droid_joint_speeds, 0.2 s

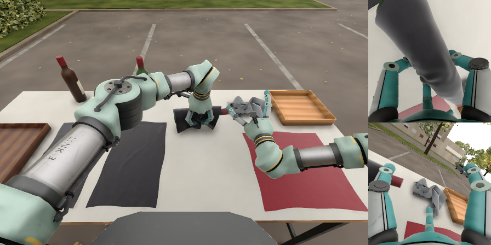R joints 81 47 -124 114 -6 -94 -117, 620 -257 958, 100 1 1, 1 -100 0, 142, tips 0 -82 147, 71 41 146, -71 41 147. L joints 87 -7 -99 45 -124 90 34, 643 -59 884, 21 2 -98, 97 9 21, 54, tips 0 48 147, 20 -22 144, -18 -21 144. Torso joints 360. Base. Head 0 45. Camera 110 -3 1396, 70 0 -71, 0 -100 0

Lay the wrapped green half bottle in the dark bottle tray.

[0.00, 0.00, 0.00, 0.00, 0.00, 0.00, 0.00, 0.00, 0.000, 0.000, 0.000, 0.000, 0.000, 0.000, 0.000, 0.000, 0.000, 0.26, 0.36, 0.02, 0.71, 0.02, 0.18, 0.17, 0.73, 0.000, 0.000, 0.000, 0.000, 0.000, 0.000, 0.000, 0.000, 0.000, 0.000, 0.000, 0.000, 0.00, 0.00, 0.00]
